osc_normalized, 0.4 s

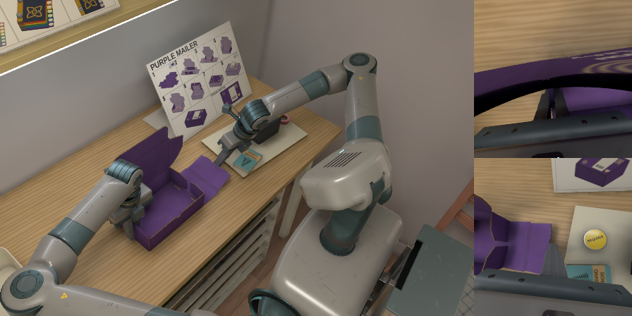R 535 -312 30, 34 16 -93, -12 -97 -21, 0. L 566 60 15, 1 0 -100, -8 -100 0, 9. Base. Camera 10 509 1097, 33 -60 -73, -81 -57 10

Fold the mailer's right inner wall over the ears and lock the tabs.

[0.009, 0.106, 0.207, 0.285, 0.203, -0.011, 1.00, 0.000, 0.000, 0.000, 0.000, 0.000, 0.000, 0.93, 0.000, 0.000, 0.000]
